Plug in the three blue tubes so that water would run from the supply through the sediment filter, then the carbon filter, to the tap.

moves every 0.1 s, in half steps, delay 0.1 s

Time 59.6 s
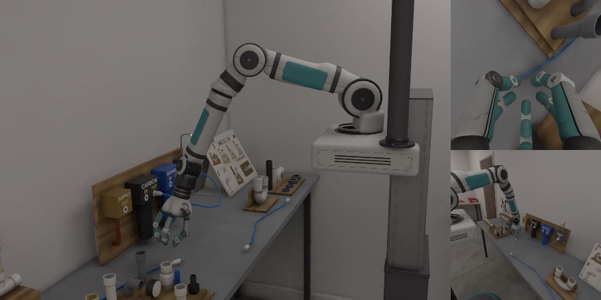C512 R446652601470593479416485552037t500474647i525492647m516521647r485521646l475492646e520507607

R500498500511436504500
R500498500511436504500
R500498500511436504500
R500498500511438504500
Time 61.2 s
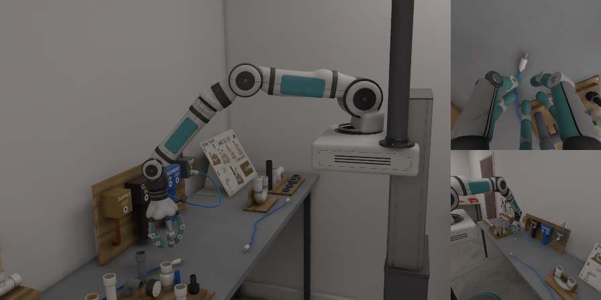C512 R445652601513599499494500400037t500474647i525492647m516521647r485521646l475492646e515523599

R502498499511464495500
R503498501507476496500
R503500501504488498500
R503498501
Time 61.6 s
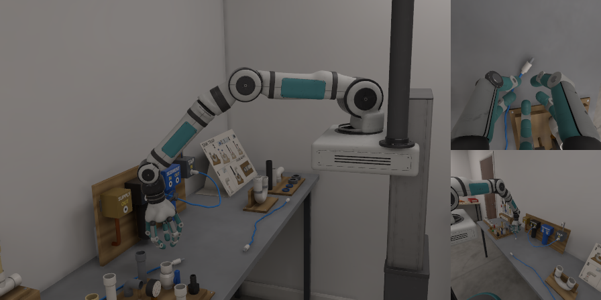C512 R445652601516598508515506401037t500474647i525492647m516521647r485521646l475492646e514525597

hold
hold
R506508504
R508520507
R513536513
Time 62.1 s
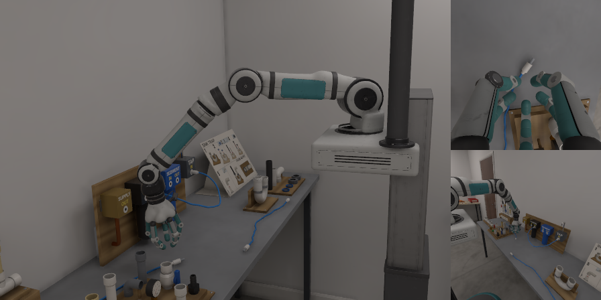C512 R446654601516598508515506401037t500474647i525492647m516521647r485521646l475492646e514526597

R518552518
R520558517
R518552513
R513538509
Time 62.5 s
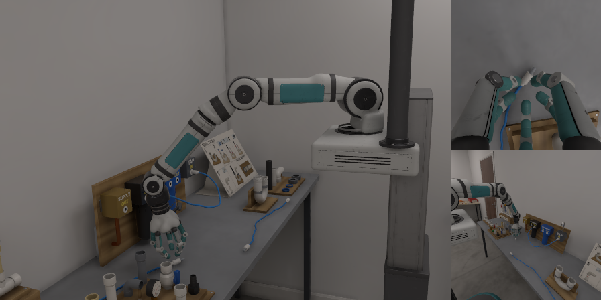C512 R449664604516598508514506401037t500474647i525492647m516521647r485521646l475492646e513532598

R509524504
R505512502
R503504501
R501502502
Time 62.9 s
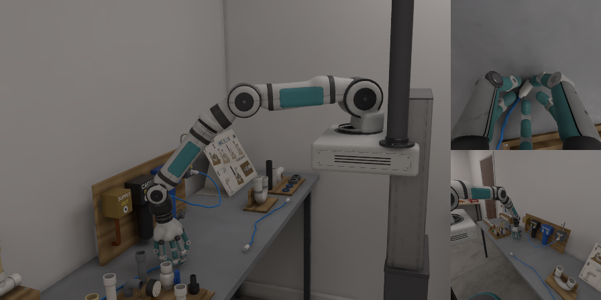C512 R450671605516598508515506401037t500474647i525492647m516521647r485521646l475492646e513537599

R503504501
R503506501
R503506501
Ri498501500
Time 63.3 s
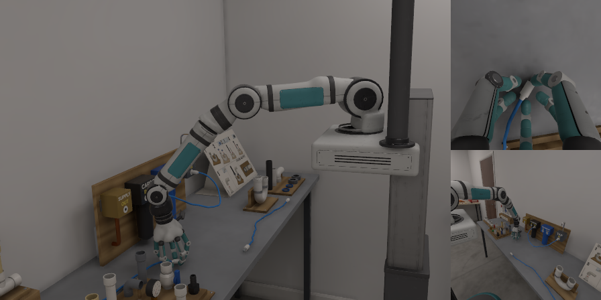C512 R450672605516598508515506401037t500474647i526491647m516521647r485521646l475492646e513538599

hold
Rr499500500
hold
hold
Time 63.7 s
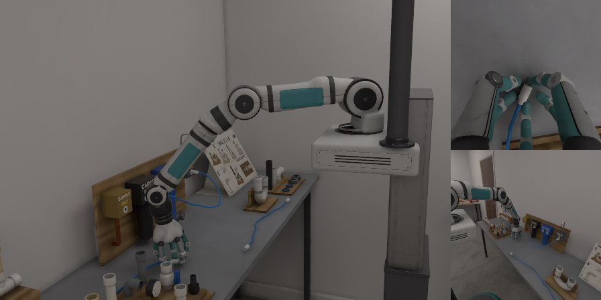C512 R450672605516598508515506401036t500474647i525492647m516521647r485521646l475492646e513538599

Rr499501501l499500501
hold
Rr498501501
hold
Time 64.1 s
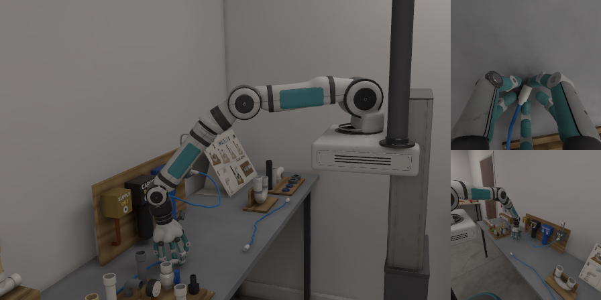C512 R450672605515598508515506401036t500474647i525492647m516521647r485521646l476492646e513538599

hold
Rr498501501
hold
hold
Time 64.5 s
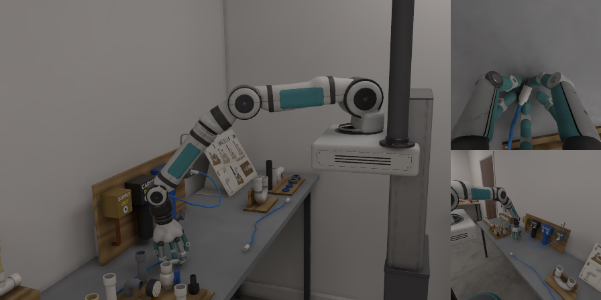C512 R450672605515598508515506401036t500474647i525492647m516521647r485521646l476492646e513538599

R505498502l498499501
R505494502
R504492500
R503490501r500501500l499500500
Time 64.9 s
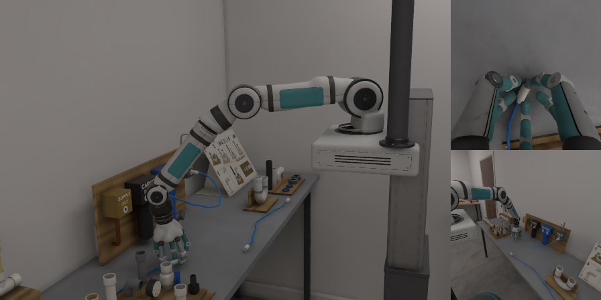C512 R450671605516598508515506401037t500474647i524492647m516521647r484521647l474492647e513537599

R503486501i501500500r501500500l501500500
R503478501
R503466501
R503468501l501500499
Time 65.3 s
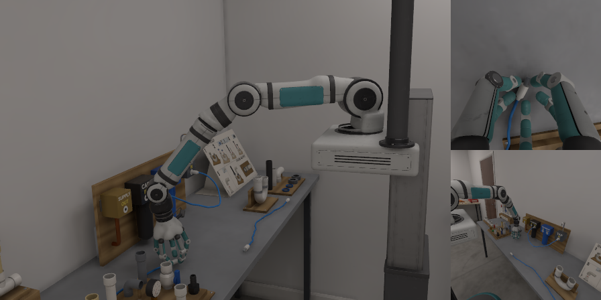C512 R450668605516598508515506401037t500474647i525492647m516521647r484522647l475491647e513533599

R503482501
hold
hold
R503482501
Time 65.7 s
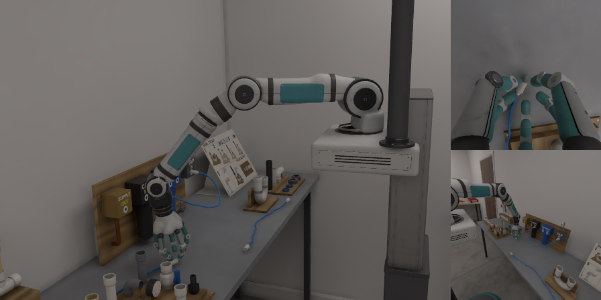C512 R450665605516598508515506401037t500474647i525492647m516521647r484521647l476492646e513531599

R502466499
R492446493500502500500
R484436486
R481454480
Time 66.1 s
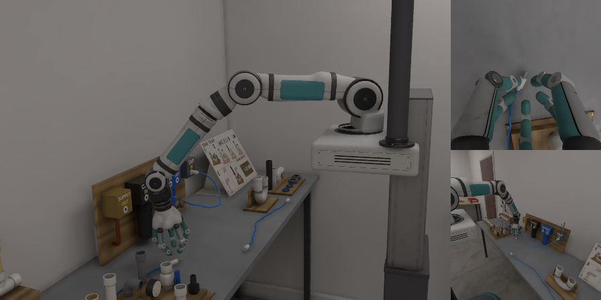C512 R449656604516598508514506401037t500474647i525492647m516521647r484521647l476492646e514524598

R481482480
R490496489
R499498498
hold
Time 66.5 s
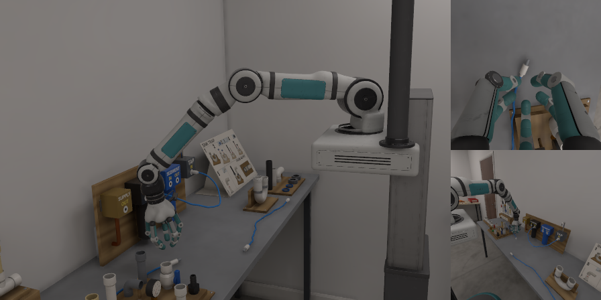C512 R445652601516598508514506401037t500474647i525492647m516521647r484521647l476492646e514525596

R503498501498500501500
R503498501
hold
hold
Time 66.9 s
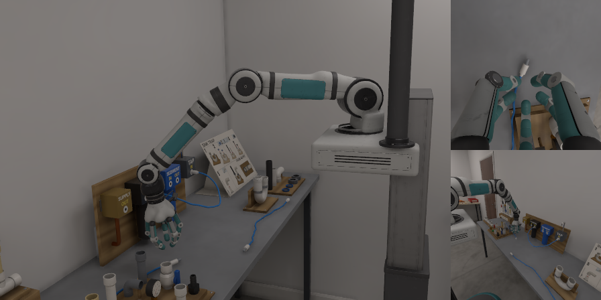C512 R445652601516598507514505401037t500474647i525492647m516521647r484521647l476492646e514525597

R506506504503496501500
R510516506507490501500
R513536507513482503500
R513554509516478505500
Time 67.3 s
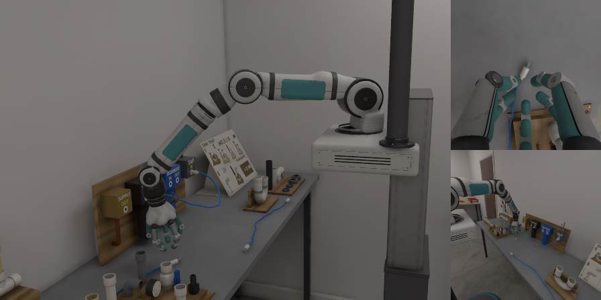C512 R446657602514598514521511403037t500474647i525492647m516521647r484521647l476492646e514527595

R513560509513480504500
R509552509508486503500
R507536510
R506522508501498502500
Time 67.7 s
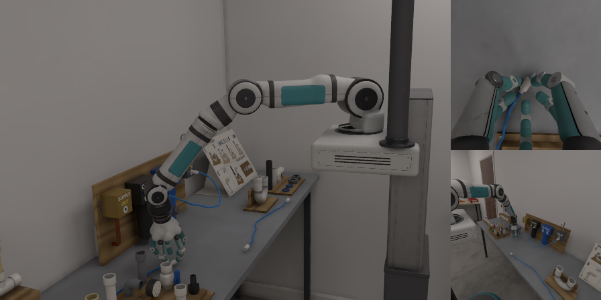C512 R448669604511597522531517407037t500474647i525492647m516521647r484521647l476492646e513535593

R505512506
R504506503
R501502502
R503502501
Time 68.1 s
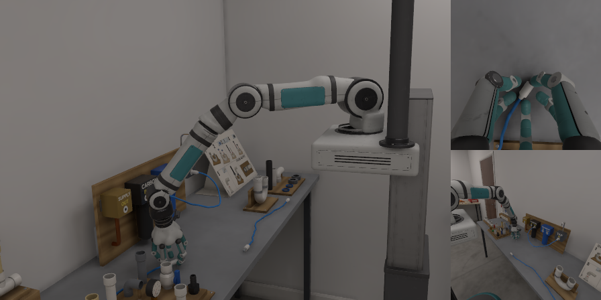C512 R448671605510597522531518407037t500474647i525492647m516521647r484521647l476492646e513536594

R503504501
R503504501
R504504500i499500500r499500500
hold
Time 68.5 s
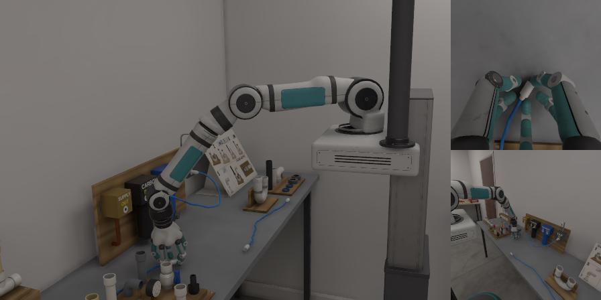C512 R448671604510597522531518407036t500474647i526492647m516521647r486520646l476492646e513537594

hold
Ri499500500r498502501
hold
hold
Ri499500500
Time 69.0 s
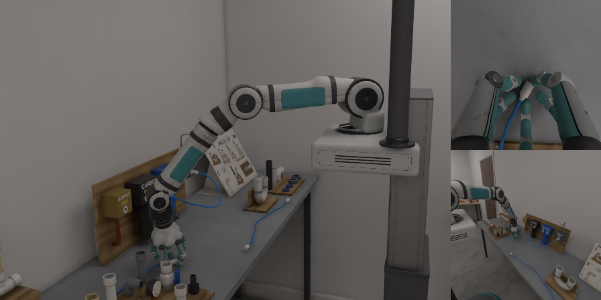C512 R448671604510597522531518407036t500474647i525492647m516521647r485520646l476492646e513537594

Rt500502500i498501500m499499500r500500501l501501500
Rt500505500i495502500m497496500r502497501l504502500
Rt500505500
Rt500505500i499500499m497496500r502497500l504501500
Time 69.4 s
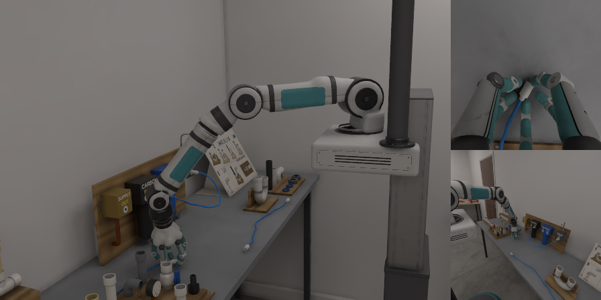C512 R448671604510597522531518407031t500477647i525492647m514519647r487518646l477493646e513537594

Rt500505500m497496500r503496500l504501500
Rt500505500i501500500m497496500l504501500
Rt500505500m497496500r502497501l499500500
Rt500505500m496496500r499501500
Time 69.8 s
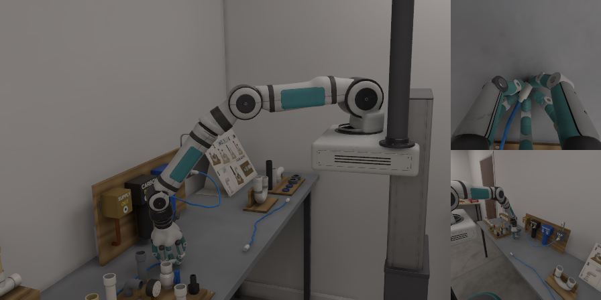C512 R448672604510597522531518407020t500483647i524492647m511514647r489515647l480493647e513537594

Rt500500499m496496500
Rm496495500
Rt500499499m497495499
Rt500504499i496501499m498497498r502497499l504501499
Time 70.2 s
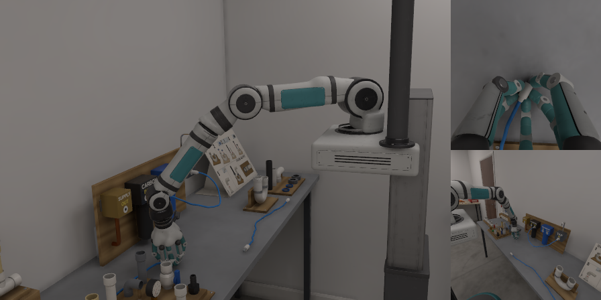C512 R448672604510597522531518407017t500482647i524492647m507510648r489516646l479493647e513537594

Rt500509497i491503496m496494495r505493496l509503496
Rt500512494i487504493m493490491r508489493l513504493
Rm493489491
Ri489503495m493489492l512503494
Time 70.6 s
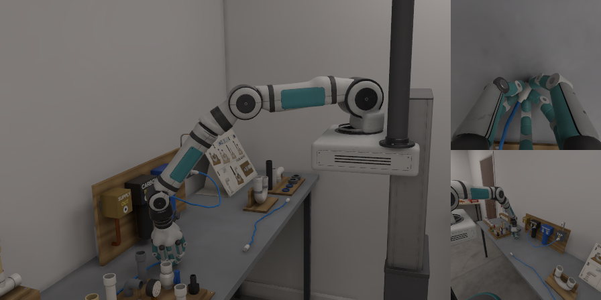C512 R448672604510597522531518407014t500485647i521493645m506510646r491514645l481494646e513538594

R504498500t500510495
R504488500r505489494
R503474501t500509496i492502497m495491495r504491496l509502496
R501454502t500508496i496501499m496493496r502493497l507502497
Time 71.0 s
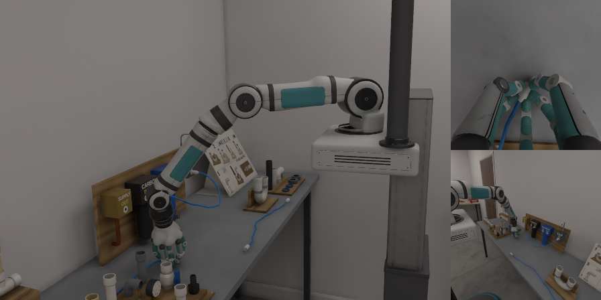C512 R448669604510597522531518407013t500484647i518495644m506509646r491513645l482494646e513535594

R504444503i495501498m495493495r503494497l507503496
R503452501
R503470501
R503486501
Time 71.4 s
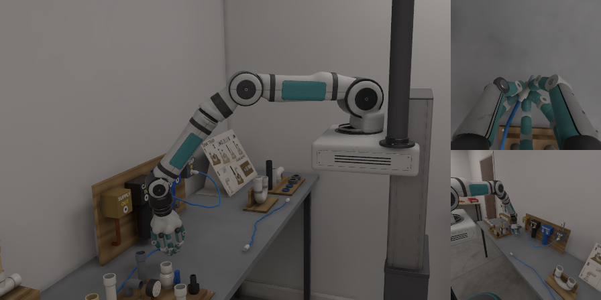C512 R448660604510597522531518407013t500484647i518495645m506509646r491514645l482494645e514526594

hold
hold
R505490502499508503500t500511494i491502495m493489492r506490493l511504494
R510484502500516504500t500521487i478506486m485478481r514479483l525508484
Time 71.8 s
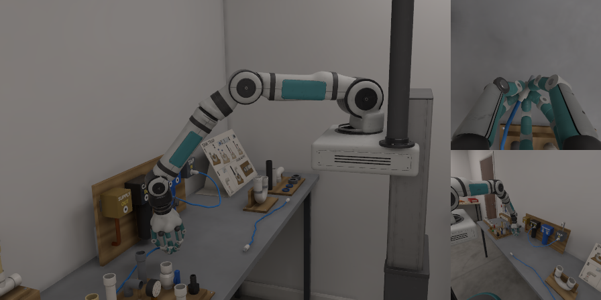C512 R448659604510597522529518406013t500484647i518495644m506509646r491514645l482494645e514525594

R516474505501530511500t500530477i466510472m478469465r521469468l537512469
R521468512499544516500t500532474i463511467m476467460r522467464l539513465
R525464519497554517500t500532474r521468465
R527466527497558517500m476468461r518469467
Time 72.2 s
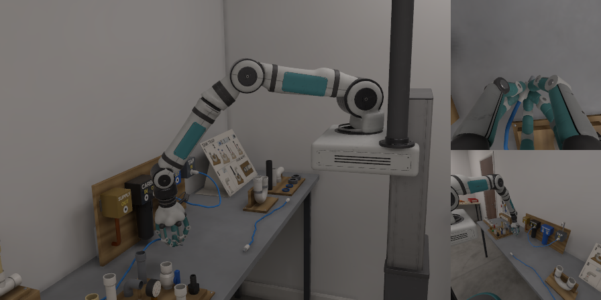C512 R452653607506598519497519402009t500486646i518495645m506508645r497512643l483495644e516515596

R526466534497560517500t500535470i460512460m474465453r519466460l542513459
R526468538497562517500r519466461
R525472541497562517500m474465454
R523474542497560517500t500538466i457513453m472463446r520464454l544514452
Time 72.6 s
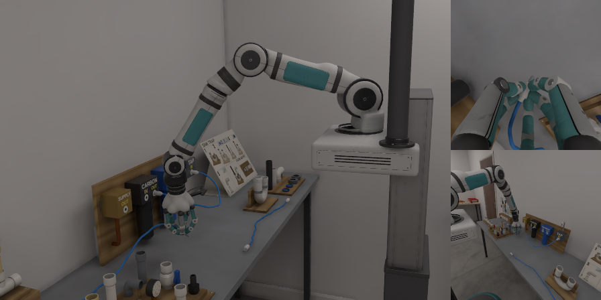C512 R457647615501599515450513414008t500486646i518495645m507508645r498512643l483495644e520504602

R522474545496560518500
R521476547496562518500t500534472i460512462m474466456r518467463l540513461
R521476547495562516500t500531475i463511467m476468461r516469468l538512467
R520478548493560517500t500533473i461512463m474467457r517467465l539512463
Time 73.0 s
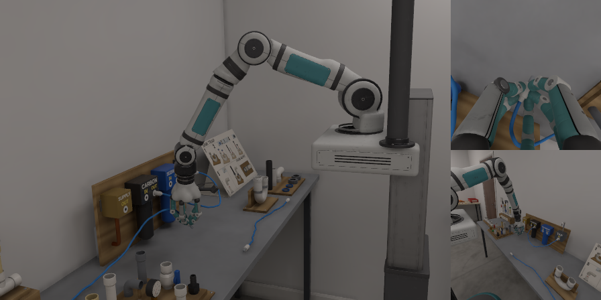C512 R461642625494599513415502447009t500486646i518495645m507508645r498512642l483495644e524496608

R521478550494560519500
R521478550494560519500t500531475i463511466m475468461r516469468l538512466
R519480551493560517500
R517482552491560518500
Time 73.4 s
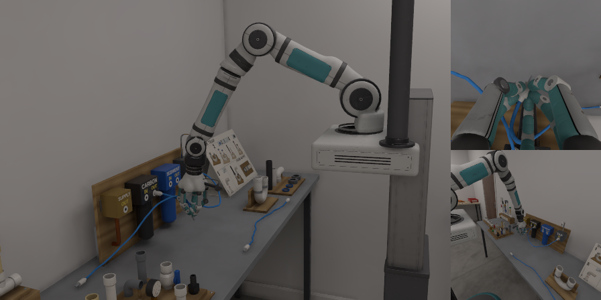C512 R465637636486598512401487491009t500486646i518495645m507508645r498512643l483495644e529491615

R515482553492560520500t500533473i461512463m474467457r517467465l540513463
R517482552492560520500t500531475i463511466m475468461r516469468l538512466
R514482551489560519500
R514484551487560520500
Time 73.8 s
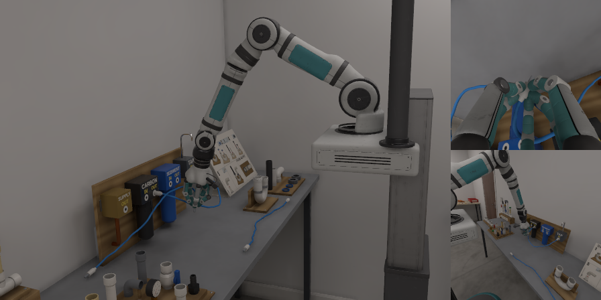C512 R468634647478597514411474537009t500486646i518495645m507508645r498512643l483495644e533487621

R513484554488558521500
R512484555488558521500
R511486553487558522500
R508488552487558522500
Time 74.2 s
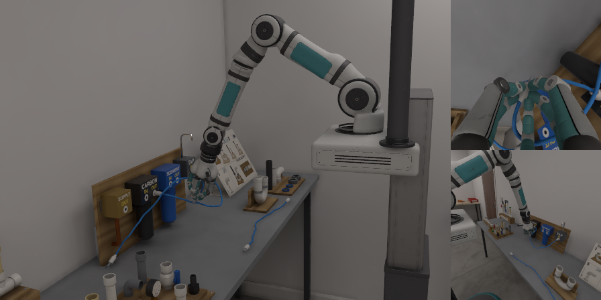C512 R469631657470594516437468570009t500486646i518495645m507508645r498512643l483495644e536485625

R506488553485558523500
R504488554486558525500
R503488555484556526500
R502490553484554526500
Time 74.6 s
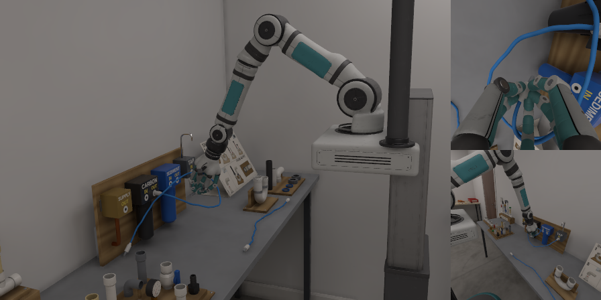C512 R470629669461590521480470593009t500486646i518495645m507508645r498512643l483495644e539484631

R499490552482554527500
R495492552479554530500
R488494548479552530500
R485496546479550530500
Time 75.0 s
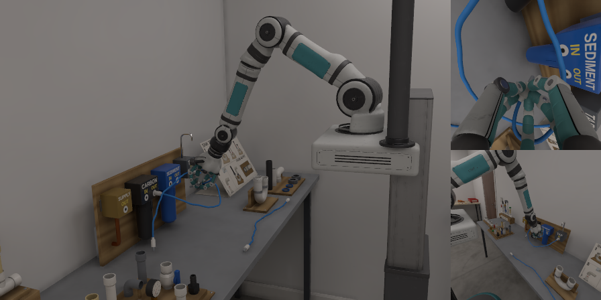C512 R467627682451583527530487594009t500486646i518495645m507508645r498512643l483495644e541487637

R478498540479546530500
R476500532481540530500
R479500520487528522500
R487500509491516513500
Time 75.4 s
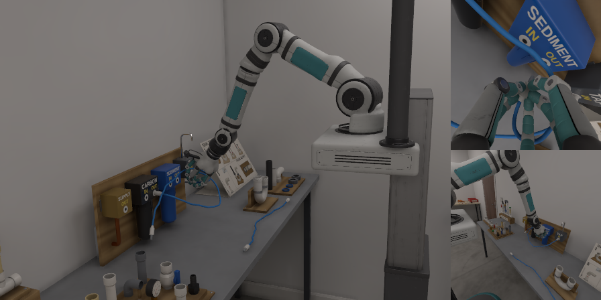C512 R462627689444576532557509582009t500486646i518495645m507508645r498512643l483495644e540491640

R493498504496508506500
R501498502499502503500
hold
hold
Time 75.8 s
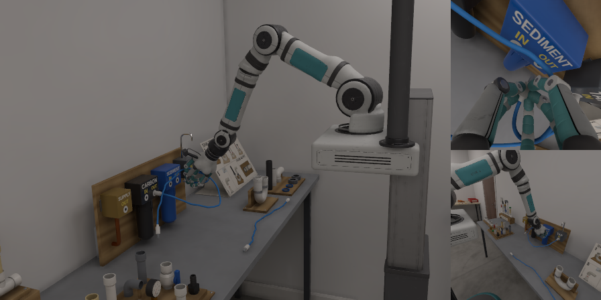C512 R461627690442575532560512579009t500486646i518495645m507508645r498512643l483495644e540492640

hold
hold
R502498499
R501500497
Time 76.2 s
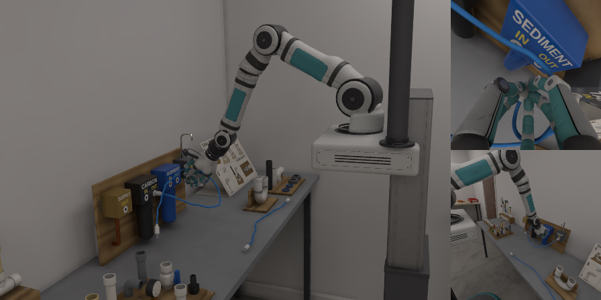C512 R461627690442575532560512579009t500486646i518495645m507508645r498512643l483495644e540492640

hold
hold
hold
R492496506502502504500t500527480i468510473m478472469r513473475l533510473
R481496512504502507500t500522485i475508481m482477477r509478483l527508481
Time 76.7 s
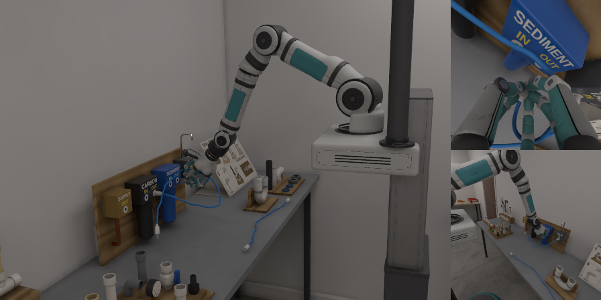C512 R460627690442575532560512579009t500486646i518495645m507508645r498512643l483495644e539492640

R479498511503500510500t500519488i479506485m484480482r507481487l523507485
R482498509503500510500t500517490i482505488m486483485r505484490l520506488
R487498509t500515491i484505490m487485487r504486491l518506490
R492498506t500514492i486504491m488486489r503487492l516505491
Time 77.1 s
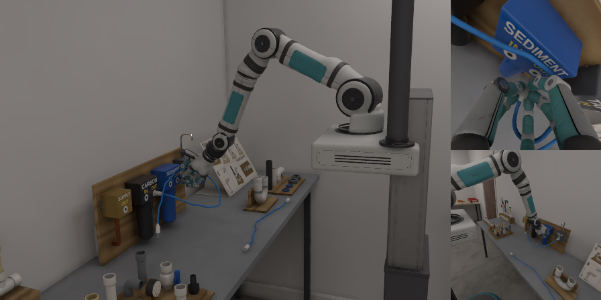C512 R455627692438570534559514579010t500485646i518495645m507508645r497512643l483494645e538495641

R496500504i487504492m489487490r503488493l515505492
R499502503t500513493i488503493m490487490
R502502504m489487490
R500504504t500515492i486504491m488485488r504486492l517505490
